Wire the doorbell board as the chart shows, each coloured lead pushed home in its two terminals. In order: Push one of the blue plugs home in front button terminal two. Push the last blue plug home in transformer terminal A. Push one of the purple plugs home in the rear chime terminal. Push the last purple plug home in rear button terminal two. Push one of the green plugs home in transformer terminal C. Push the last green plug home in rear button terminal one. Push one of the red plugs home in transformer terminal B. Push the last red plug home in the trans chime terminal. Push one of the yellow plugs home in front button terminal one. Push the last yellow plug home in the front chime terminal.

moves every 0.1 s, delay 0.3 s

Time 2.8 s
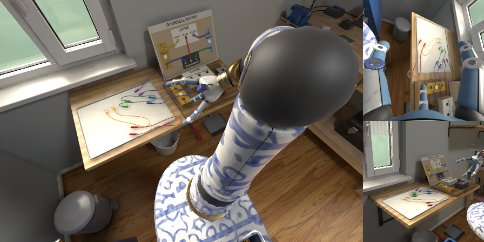C557 R503610345420561499489487599142t500418647i571541647m429541647e529527281

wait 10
B503499500
B511498500
B522496500
B531494500
B537492501
B540491501
B540491500
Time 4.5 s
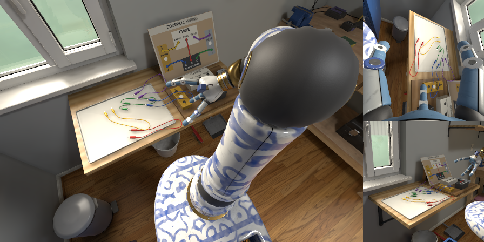C557 R503610345420561499489487599142t500418647i571541647m429541647e529527281

B536493500
B530494500
B522496500
B511498500
hold
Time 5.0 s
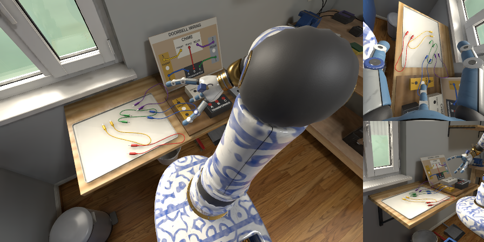C557 R503610345420561499489487599142t500418647i571541647m429541647e529527281

hold
hold
hold
hold
R499501500498501500500t500501500i499500500m501500500
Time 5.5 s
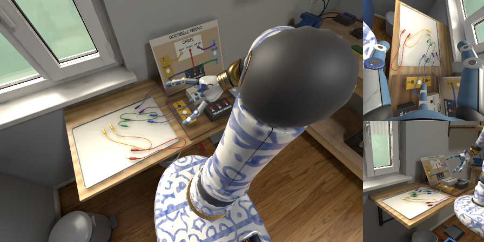C557 R503610345420561499489487599142t500418647i571541647m429541647e529527281

R497504501496503499500t500507500i494497500m506497500
R495507503493507498500t500512500i490494500m510494500
R493510504490510497500t500511500i491494500m509494500
R491512504488511497500t500509499i491495499m509495499
R490513504487511496500t500506500i491495500m509495500
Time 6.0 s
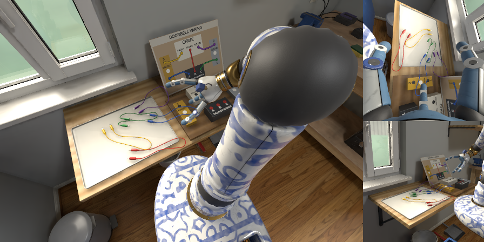C557 R502612345421562499494494600134t500425647i565538647m435538647e529527282

R490513504487512496500t500505500i490495500m510495500
R491513505488513497500t500505500i490494500m510494500
R491513505488513497500t500507500i490494500m510494500
R491513504488513497500t500508500i490494500m510494500
R491513504488513497500t500508500i490494499m510494499
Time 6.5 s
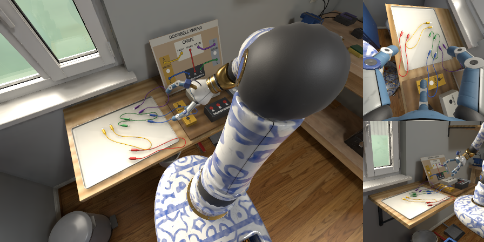C557 R497619348425566501516517597104t500437647i550529647m450529647e529528284

R491513504489513497500t500508500i490494495m510494495
R491513505489513496500t500508500i490494491m510494491
R491512505489513497500t500508500i489494487m511494487
R491512504489513497500t500511496i490494491m510494491
R491513504489514497500t500512492i491495495m509495495
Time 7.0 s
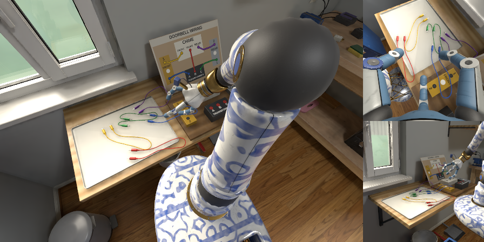C557 R492627350430571503540536584071t500449647i534520642m466520642e528528287

R490513504489514497500t500512488i491495498m509495498
R491513505489514498500t500511490i495497499m505497499
R491512505490514498500t500510493i495497499m505497499
R491512504490514497500t500507497i496498500m504498500
R490513504490514497500t500506499
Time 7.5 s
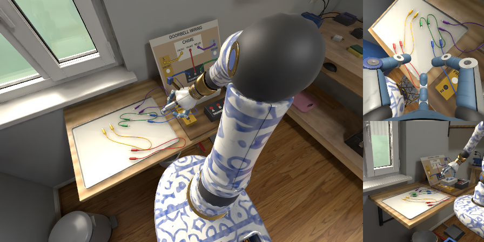C557 R487634353434575505561550562038t500467635i521512633m479512633e528529292

R490513505490515498500t500505500i498499500m502499500
R491513505490515498500t500505500
R491513504491515498500t500502500i498499499m502499499
R491513504491515498500t500505498i493496496m507496496
R491512504491515498500t500501500i500499500m500499500
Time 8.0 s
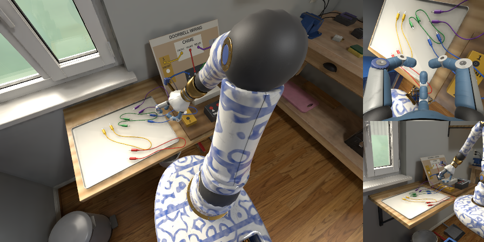C557 R482641355439579507576556532026t500477632i517510633m483510633e526530297

R490512505491515498500t500504499i496498498m504498498
R490513505491515498500t500501501i503502502m497502502
R491513505492514498500
R492512504494512498500
R492510504496508499500
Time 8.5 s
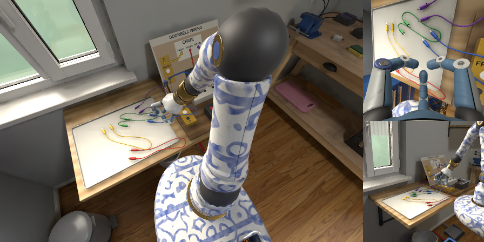C557 R477649358444582509583556499017t500481632i513508631m487508631e524532304

R493509504
R495507502500501500500
R497504501
R499501500500500500500
hold
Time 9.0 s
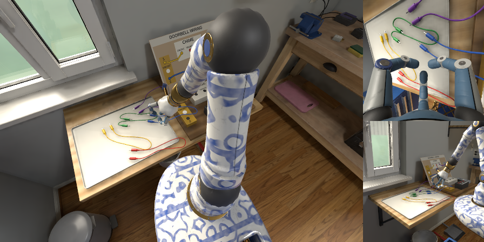C557 R473654360446584510583554485021t500481632i516510632m484509632e522535309

hold
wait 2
Rt500511506
Rt500515502
Rt500521492
Rt500524484
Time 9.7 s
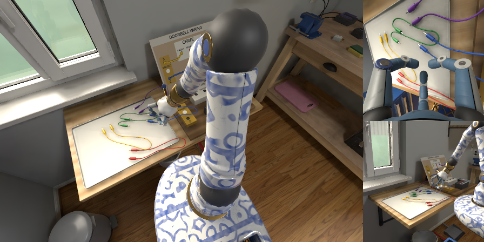C557 R472655360446584510583554485021t500482633i516510632m484510632e522535309

Rt500522482
Rt500520480
Rt500517480
hold
hold
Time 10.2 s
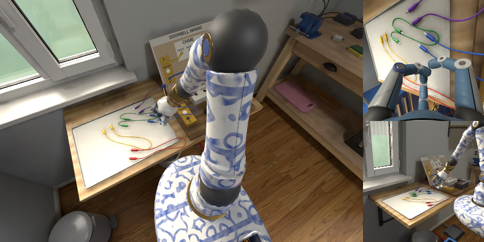C557 R472655360446584510583554485019t500515619i516510632m484510632e522535309

R496504501500501499500
R491510503501502498500
R485516504501504497500
R481519504502505496500
R479521505502504496500
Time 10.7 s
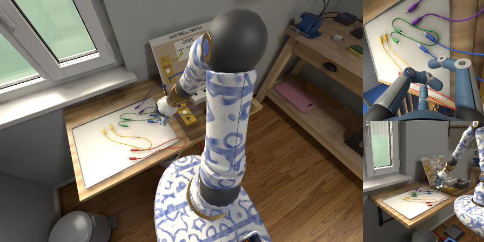C557 R471656360447584510583554484028t500529602i516510632m484510632e520536311

R481520505502504497500
R486518503502503498500
R492514501t500500499
R496509501t500499499
R499505501
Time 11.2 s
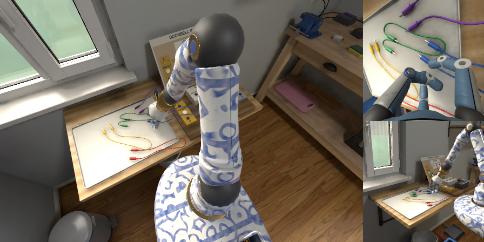C557 R462667363454587516585549479028t500529602i516510632m484510632e516542321

R500502501
R500501500
Rt500501501
hold
hold
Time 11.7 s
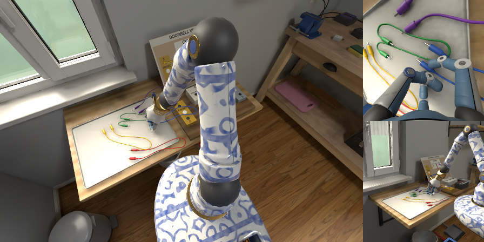C557 R460671363454587517585549479027t500528601i516510632m484510632e517544324

R500501500500495500500
R500502500500490500500e503503505
R501501500500492500500t500500499
hold
Rt500499499
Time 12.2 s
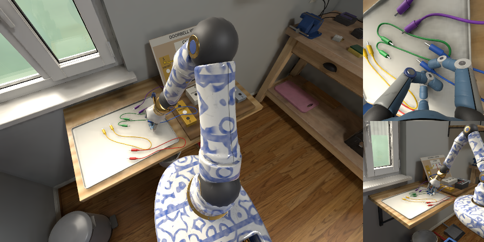C557 R460671363453587515586549484028t500529602i516510632m484509632e517545326

hold
R499501500500500500500t500500501
hold
hold
hold
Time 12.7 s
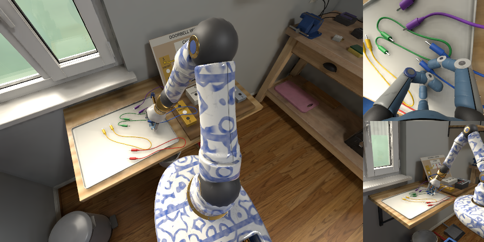C557 R460671363453587513587548488027t500528601i516509632m484508632e517545325

R499500500499500498500
R500500500498500495500
Rt500500499
hold
R500499501
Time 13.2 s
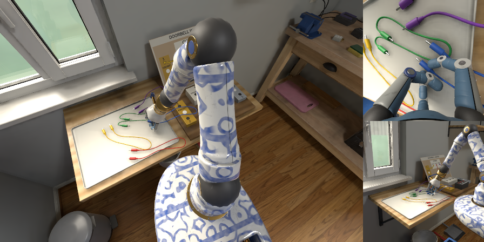C557 R460671363455589512588546487027t500528602i516509632m484509632e512544323

hold
hold
Rt500500501
hold
R500500500t500500501
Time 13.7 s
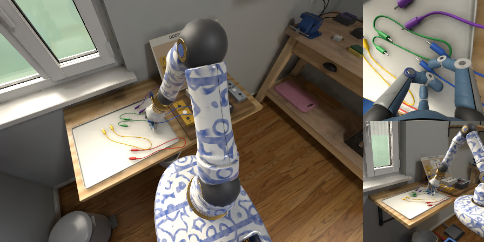C557 R460671363457590511589544487028t500528601i516509632m484509632e511544323

Ri492495502m508495502
hold
Rt500500499i491494500m508495502
Ri489494497m509495501
Ri487495496m511496500
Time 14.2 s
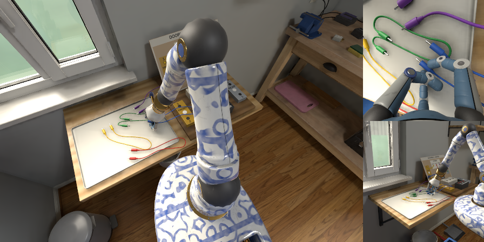C557 R460671363457590511589544487021t500528602i512507635m488506635e511544323

Ri486497495m512498498
hold
Rt500500501i486499493
hold
hold
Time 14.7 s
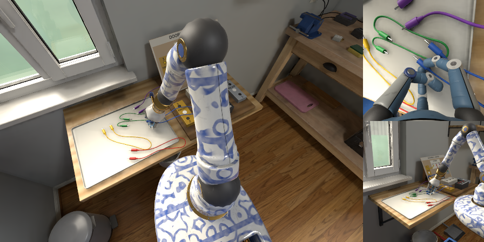C557 R460671363457590511589544487017t500529601i511502638m490502639e511544323

R499499500
R499495500
R500487500501500498500
R503477500503498496500
R507468499507494490500
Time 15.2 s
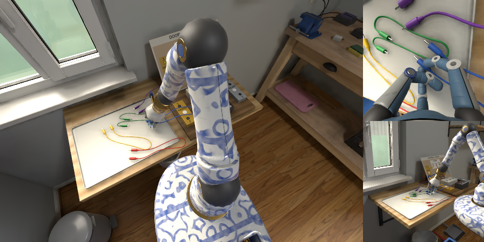C557 R460670363457590511589544487018t500528602i511503638m489502639e511544322

R512462498511491483500
R514457497513489479500
R515455497514488476500
R518456499513488474500
R520459500513488472500
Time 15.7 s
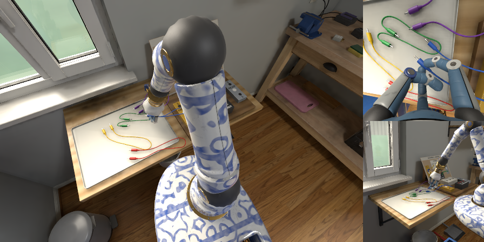C557 R465653362475595521597524504018t500529602i510503638m489502640e505533299

R530469500512487471500
R539482498510487470500
R547492498509488469500
R550498498508488469500
R549504497507489469500
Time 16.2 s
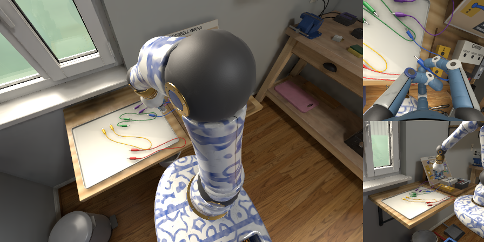C557 R480634361515590540592473527018t500528602i510503638m489502640e510529283

R545509497506490468500
R534519497504491468500
R523528497503492469500
R514530498502495476500
R508526499501497484500
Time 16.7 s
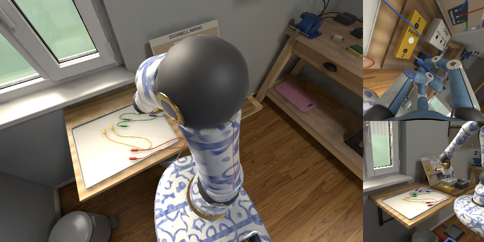C557 R505637361550566556556426537018t500529602i510503638m489502640e500531282

R505517499500499492500e466523501
R502509499
hold
R501501500
hold
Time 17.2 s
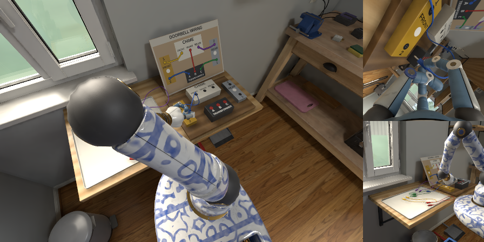C557 R510648360562550561533413537018t500528602i510503638m489502640e475545283

R500500500
hold
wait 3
R495507502497499497500
R491513504495498494500
R493512503
